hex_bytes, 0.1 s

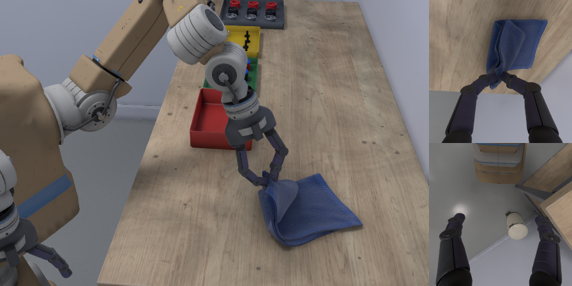R -301 636 487, 0 100 0, 78 0 63, 126, tips 0 -74 146, 0 74 147. L 102 587 713, 35 93 -8, 88 -30 38, 0, tips 0 7 145, 0 -10 146. Camera 1603, 0 58 81, 100 0 0

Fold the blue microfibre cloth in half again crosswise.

8008008008008008000008008008008008008008017FA8028018087FAFFF800800800800800800
